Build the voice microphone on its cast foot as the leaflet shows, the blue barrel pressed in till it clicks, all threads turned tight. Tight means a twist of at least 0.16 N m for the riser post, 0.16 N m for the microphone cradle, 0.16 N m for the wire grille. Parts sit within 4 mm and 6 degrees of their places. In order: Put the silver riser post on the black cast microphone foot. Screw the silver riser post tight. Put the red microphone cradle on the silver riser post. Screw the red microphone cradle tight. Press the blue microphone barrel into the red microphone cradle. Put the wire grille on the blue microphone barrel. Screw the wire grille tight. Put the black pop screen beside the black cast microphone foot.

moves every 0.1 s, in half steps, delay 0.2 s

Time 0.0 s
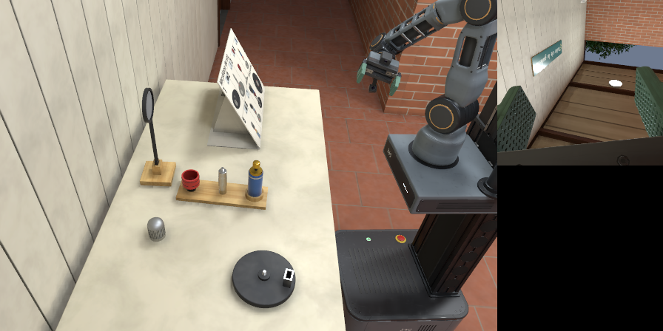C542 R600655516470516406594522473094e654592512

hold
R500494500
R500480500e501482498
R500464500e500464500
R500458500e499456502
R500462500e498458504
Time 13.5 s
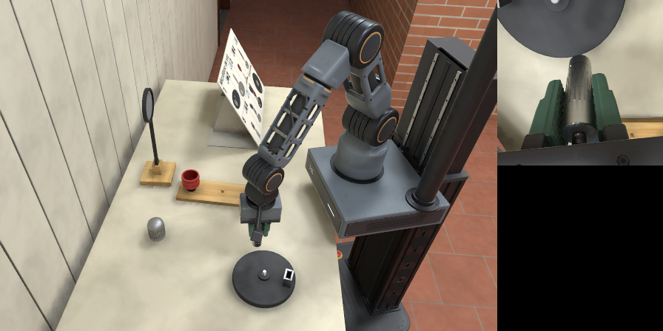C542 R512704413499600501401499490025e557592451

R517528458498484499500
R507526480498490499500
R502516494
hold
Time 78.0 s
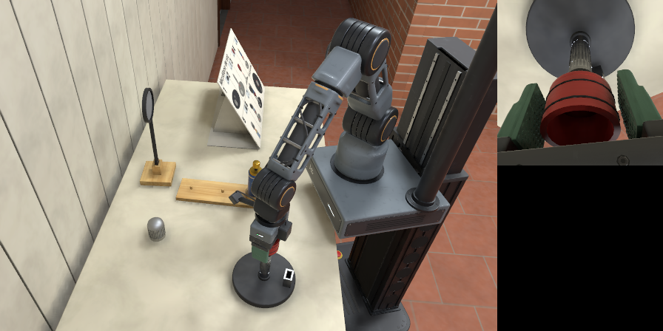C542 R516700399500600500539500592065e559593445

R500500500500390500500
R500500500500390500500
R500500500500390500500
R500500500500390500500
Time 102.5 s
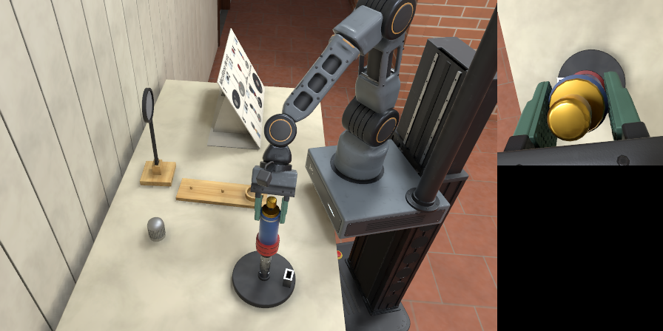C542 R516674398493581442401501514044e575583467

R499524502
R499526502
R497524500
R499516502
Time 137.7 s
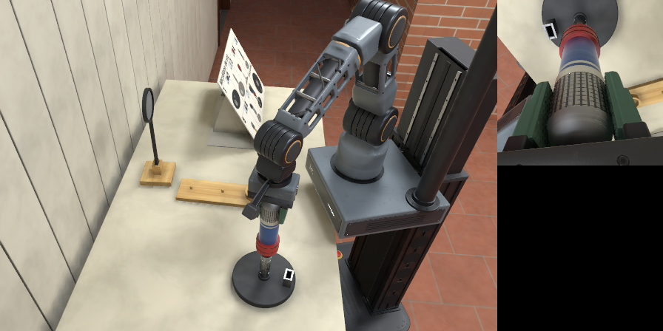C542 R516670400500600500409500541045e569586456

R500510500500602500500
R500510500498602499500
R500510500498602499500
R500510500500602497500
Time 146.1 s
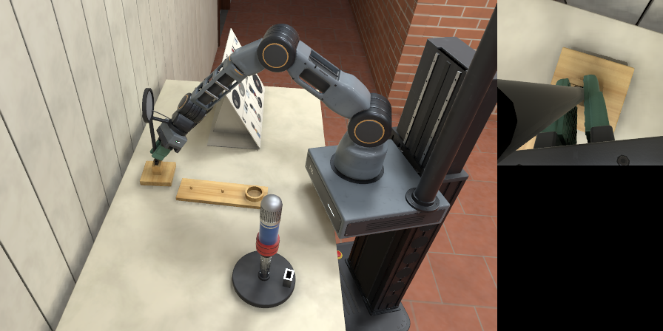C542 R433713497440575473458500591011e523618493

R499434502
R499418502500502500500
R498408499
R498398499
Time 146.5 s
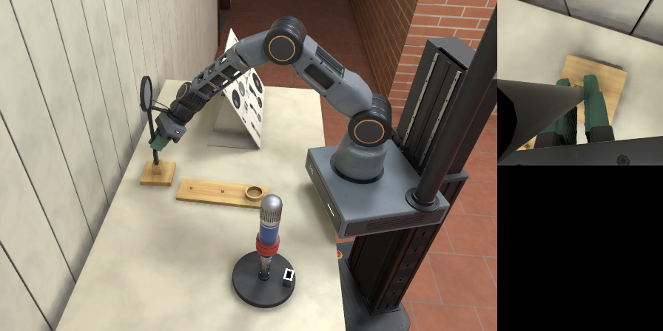C542 R433702497440575473459500591011e526613492

R497392500500502500500
R500390500
R502392497499502502500
R505392496499504502500
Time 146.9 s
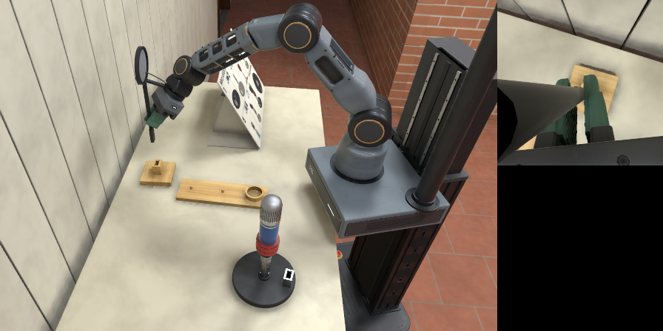C542 R433679497440576474460500592011e534603490

R514392495
R527396490500502500500
R541402486500502500500
R557414480498504499500
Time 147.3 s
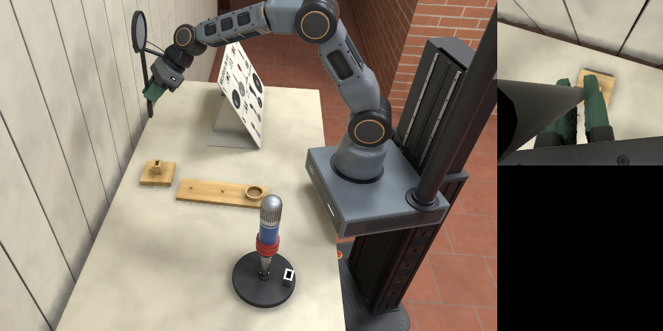C542 R435656496439575476462500593011e543596487

R571428476
R583446470500502500500
R591462468501502498500
R598476466501502498500
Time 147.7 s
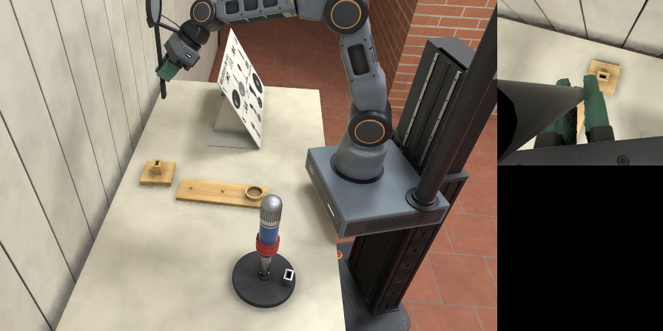C542 R449638491438575477465500594011e558587483

R602486464498502499500
R602494461498502499500
R601500458500502497500
R598502453501502498500
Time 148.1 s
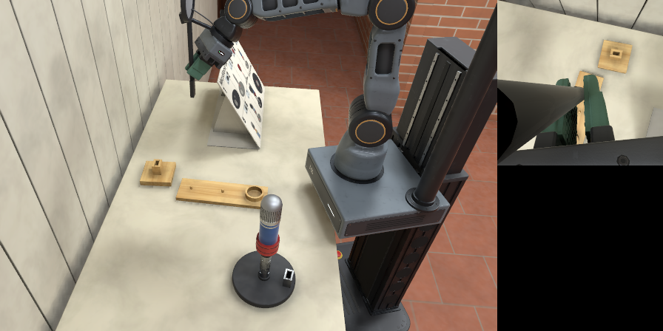C542 R470633483438575478467500594011e580582478

R595502446500502500500
R592502441498502499500
R586502435500502497500
R579502424
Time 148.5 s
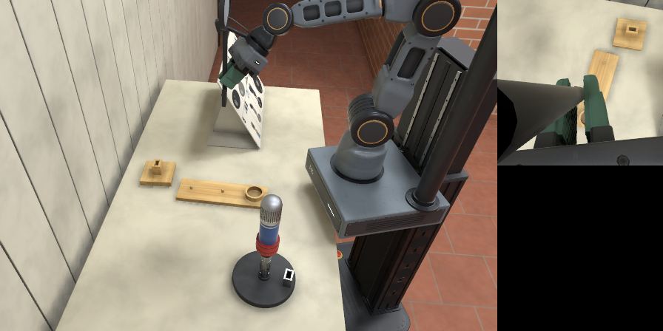C542 R491633472437575480469500595011e604583475

R572502417498500499500
R566502412498502499500
R561502406
R553502400
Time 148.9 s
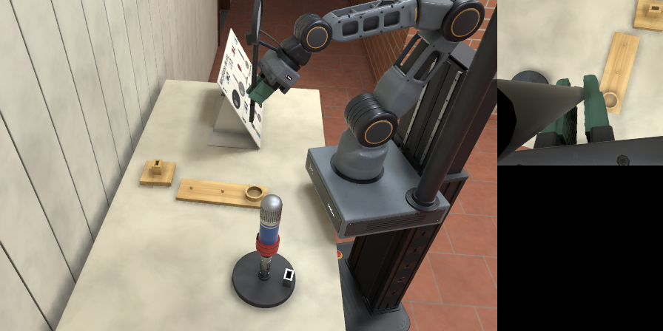C542 R508633456437575482472499596011e621589483

R547502398498500499500
R541504396500502497500
R539506394
R535516396498500499500
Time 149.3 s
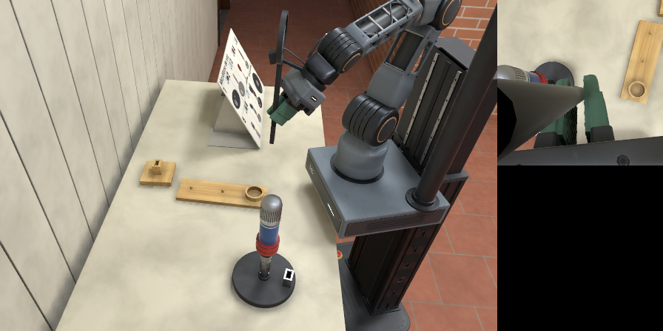C542 R518633435436575483474499597011e615590499

R534526401498502499500
R532538407
R529550414501502498500
R526566429
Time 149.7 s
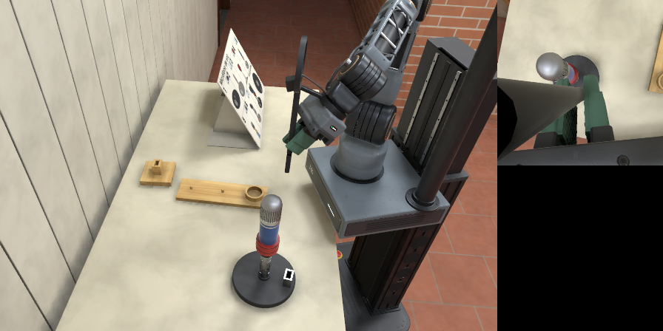C542 R525637414436575485476500597011e598585496

R522578441498502499500
R518584456498502499500
R514590468
R510594480501502498500
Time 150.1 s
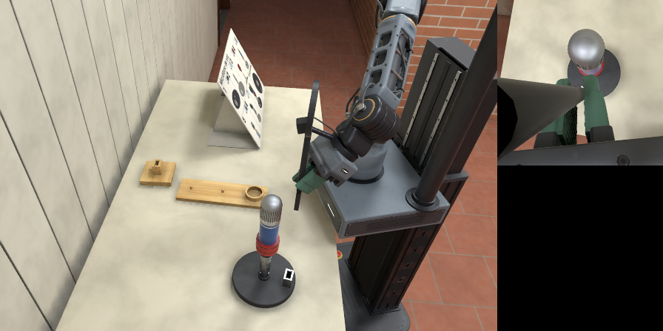C542 R530651399436575486479500598011e589582482

R506594489
R504592495
R503592500500502500500
R502590501
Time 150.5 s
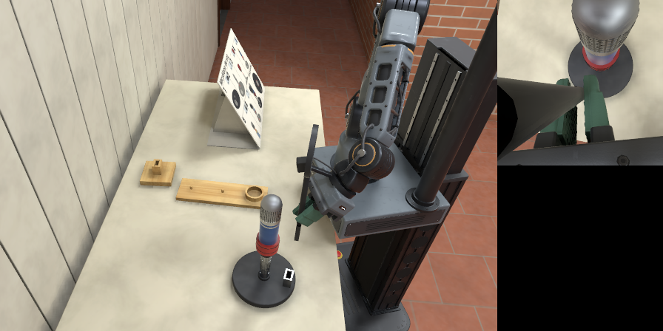C542 R531671395436575487480500598011e584582468

R500590503501502498500
R500588503
R500582503500502500500
R500560503
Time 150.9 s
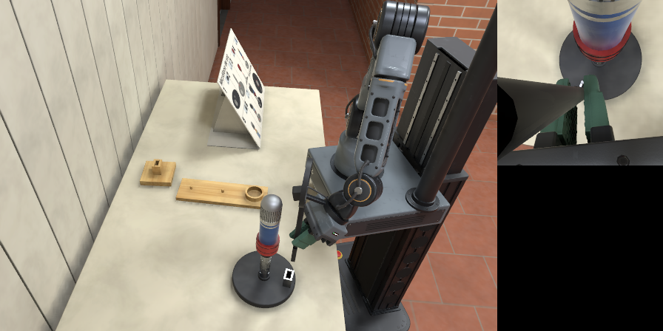C542 R531691395435575488482499598011e580586452

R502536501
R502516501
hold
hold
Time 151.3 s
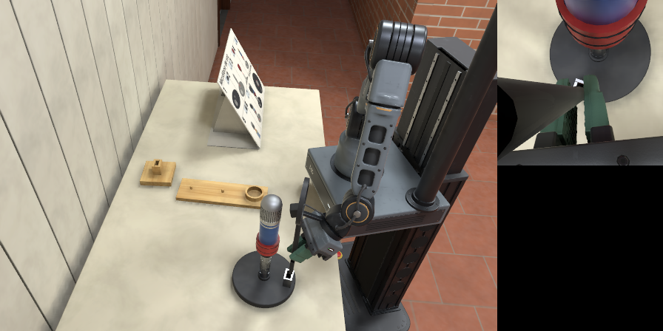C542 R531703395435575488482500598011e577591441

hold
R498504499
R498508499498502499500
R498510499
R500512500
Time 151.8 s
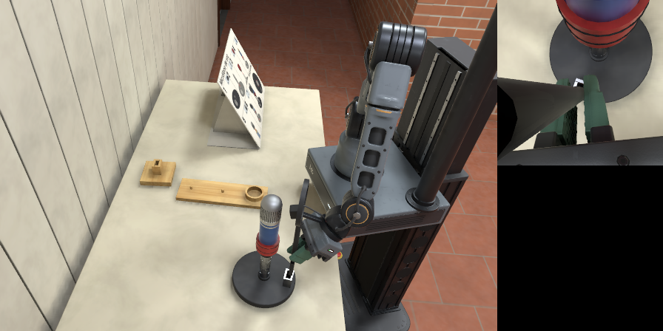C542 R531703395435575488482500598011e576591440

R500512500
R500512500
hold
hold
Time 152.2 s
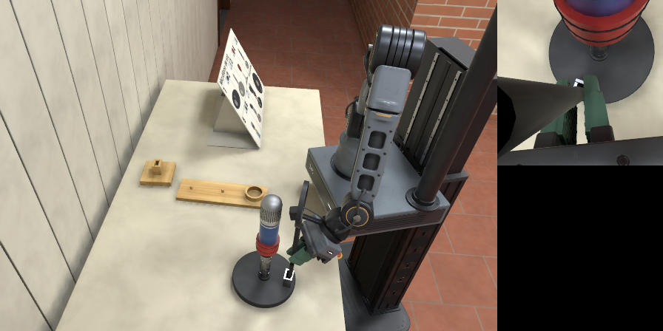C542 R531704395435575488483501599011e576592438

R500506500
R500498500
R500492500
R497486500
R500488500
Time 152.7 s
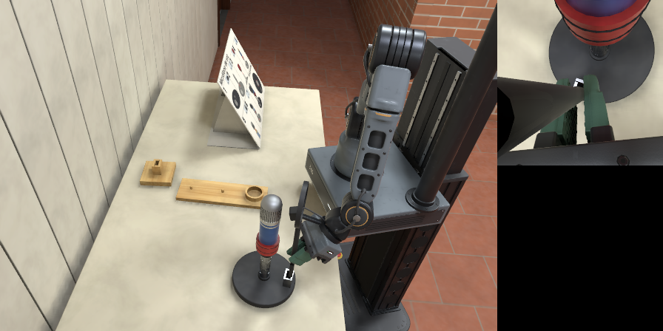C542 R531704395435575488483500599011e576592438

hold
hold
hold
R500504500
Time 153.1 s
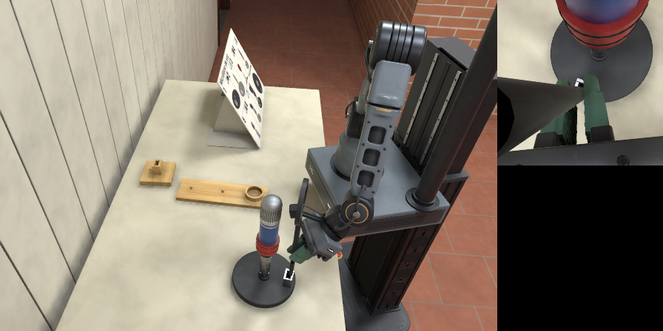C542 R531702395436576488483501599011e576591440

R503508500
R503510500
R503512500
R500512500
R500512500
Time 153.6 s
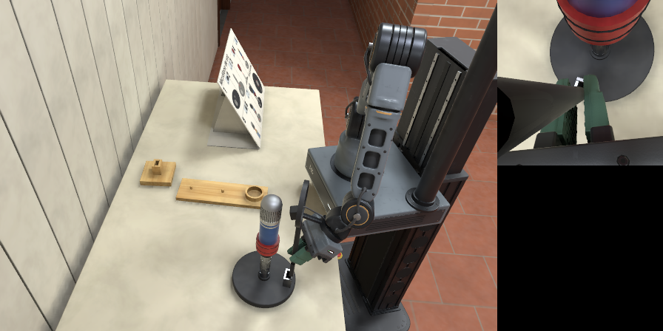C542 R532704394435575488483501599011e576592439

hold
hold
R498506499
R498498499
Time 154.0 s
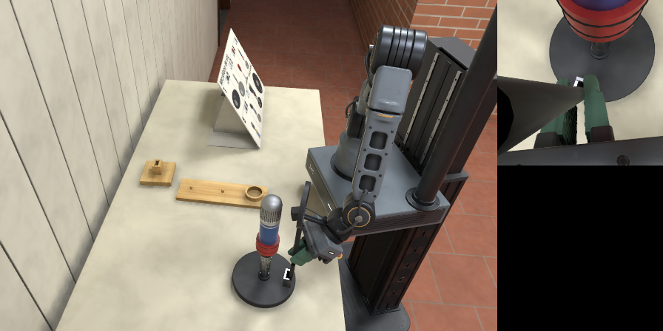C542 R532704394435575488483501599011e576592438

R500490500
R499486502
R499490502
R500496500
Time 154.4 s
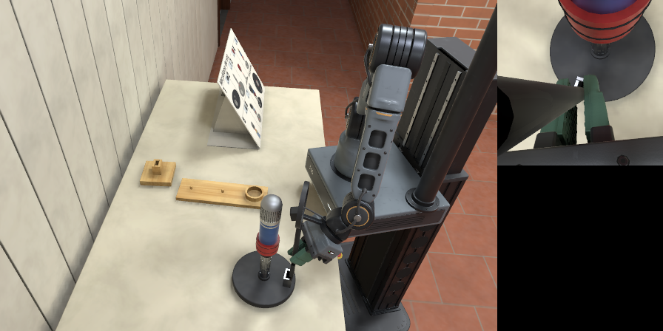C542 R532704394436576488483501599011e576592439

hold
hold
R496502499
R491504498
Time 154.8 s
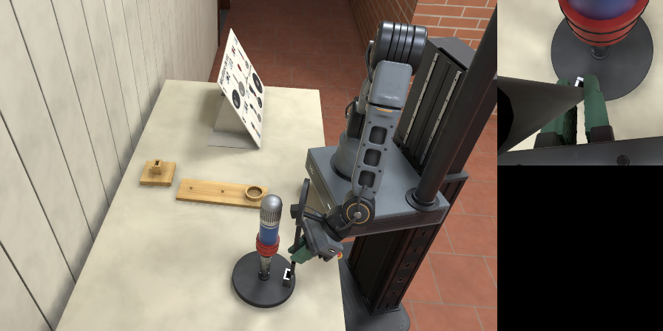C542 R532702394436576488483501599011e577591440

R492506497
R496508499
R497510500
R500510500
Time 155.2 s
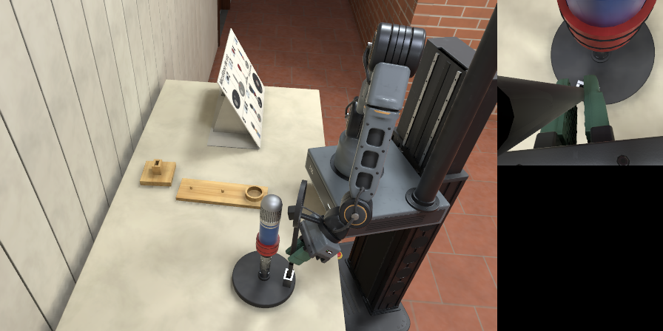C542 R530704394436576488483500599011e576592439

R500510500
R500508500
hold
hold
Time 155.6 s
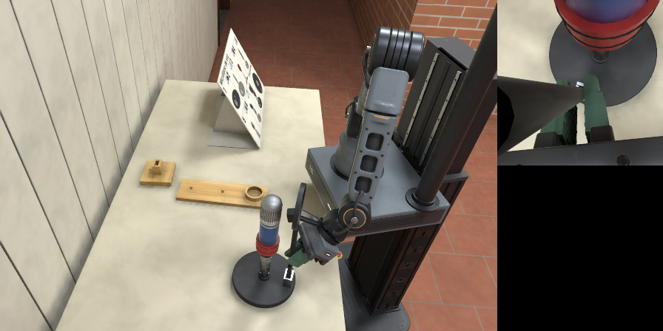C542 R530706394435575488483501599011e575593437

hold
R502504501
R502510501
R500518500
R500522500
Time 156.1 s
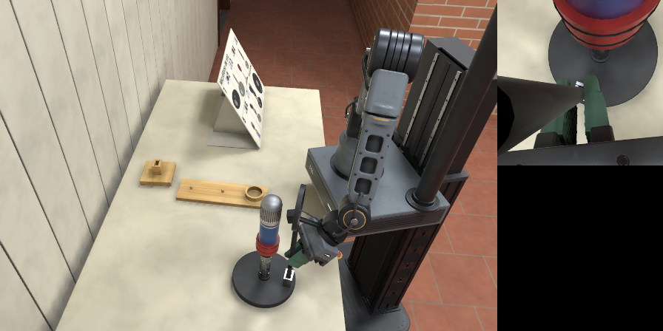C542 R530707394435575488483501599011e575593437

R500524500
R502524501
R500518500
R500512500
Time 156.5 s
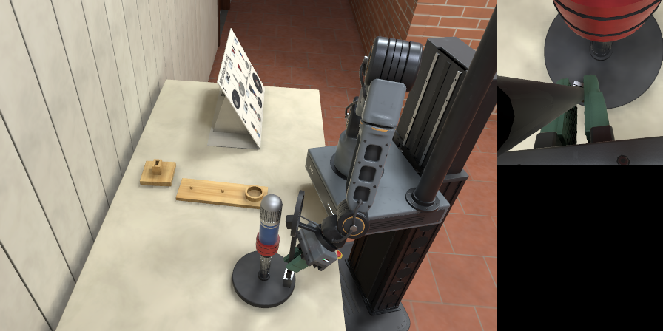C542 R530712394435575488483501599011e574596433

hold
hold
R500506500501500498534
hold
hold
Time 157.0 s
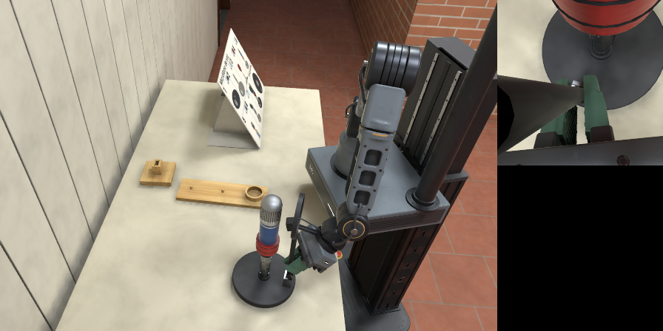C542 R530713394435575488483501599011e573598431

R499506502
hold
hold
hold
hold
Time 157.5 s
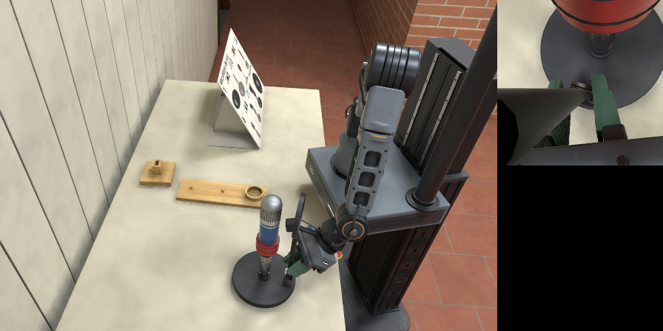C542 R530714394435575488483500599028e573598430

hold
R509498502
R518496503
R532492507
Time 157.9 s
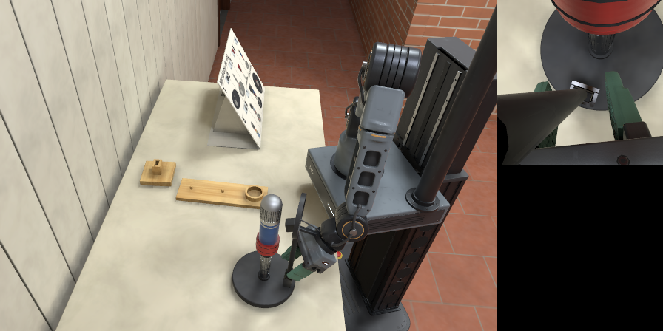C542 R530714394435575488483501599045e573598430

R544486511
R553480512
R556476512
R554472511
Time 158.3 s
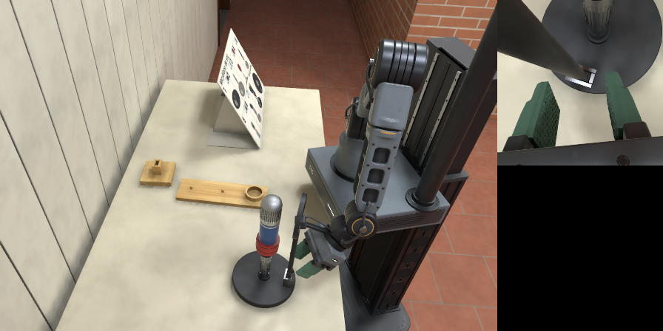C542 R537712395435575488483501599045e577596432

R550470510
R538476509
R524484505
R512492501
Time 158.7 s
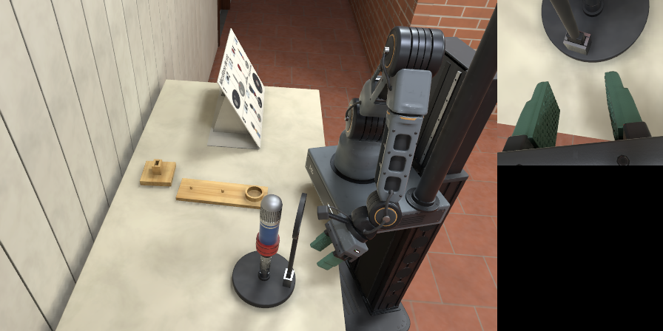C542 R549706398435575488483501598045e585591438

hold
hold
hold
hold
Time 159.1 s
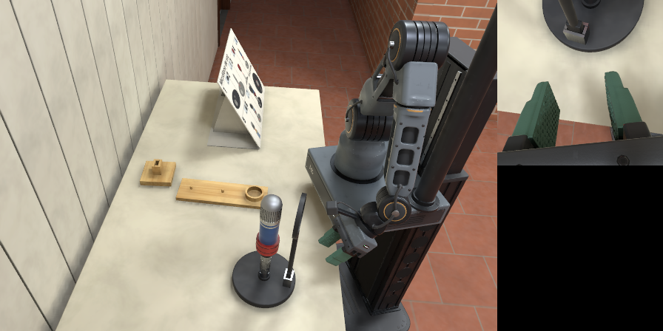C542 R552704398435575488483501599045e586590441

hold
hold
hold
hold
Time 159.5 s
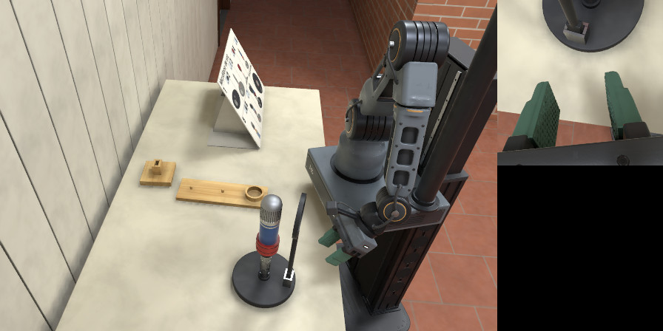C542 R552704398435575488483501599045e586590441

hold
hold
hold
hold
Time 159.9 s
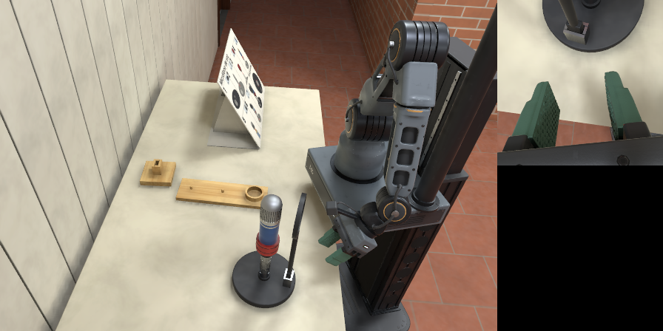C542 R552704398435575488483501599045e586590441

done
